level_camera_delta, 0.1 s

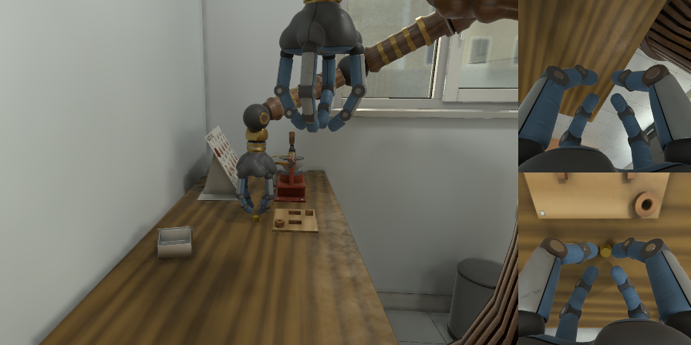R -8 370 1038, 0 100 0, -76 0 -64, 35, tips 0 -28 179, 27 0 178, 0 27 179, -27 0 179. L 99 53 584, 0 100 0, 42 0 91, 36, tips 0 28 179, 27 0 179, 0 -27 179, -27 0 179. Base. Camera 420, 0 24 97, 100 0 0

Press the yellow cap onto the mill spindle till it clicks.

R500505499500500500499t500500500i500500500m500499500r499500500 L500500500500500500499t500499500i500500501m500500501r500500501 B500500500
